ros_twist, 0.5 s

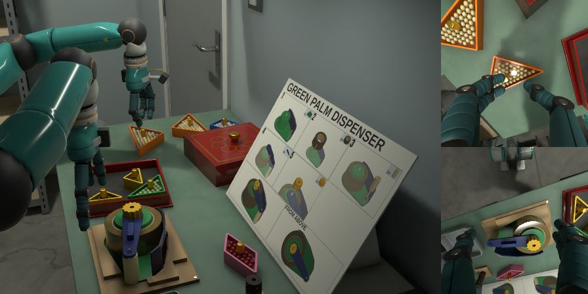R 439 4 140, 0 0 -100, 0 100 0, 126, tips 0 -75 146, 12 74 147, -12 74 147. L 501 506 94, 3 8 -100, -32 -94 -8, 30, tips 0 24 146, 12 -23 147, -12 -23 147. Base. Camera 609 -800 603, 7 90 -42, 100 -8 -1

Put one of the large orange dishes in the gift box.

right_twist: {linear: {x: 0.000, y: 0.000, z: 0.000}, angular: {x: 0.00, y: 0.00, z: 0.00}}
right_gripper: {position: 0.126}
right_thumb: {thumb_x: 0.000, thumb_y: 0.000, thumb_z: 0.000}
right_index: {index_x: 0.000, index_y: 0.000, index_z: 0.000}
right_middle: {middle_x: 0.000, middle_y: 0.000, middle_z: 0.000}
left_twist: {linear: {x: -0.003, y: 0.040, z: -0.016}, angular: {x: -0.01, y: 0.00, z: 0.06}}
left_gripper: {position: 0.030}
left_thumb: {thumb_x: 0.000, thumb_y: 0.000, thumb_z: 0.000}
left_index: {index_x: 0.000, index_y: 0.000, index_z: 0.000}
left_middle: {middle_x: 0.000, middle_y: 0.000, middle_z: 0.000}
cmd_vel: {linear: {x: 0.000, y: 0.000}, angular: {z: 0.000}}
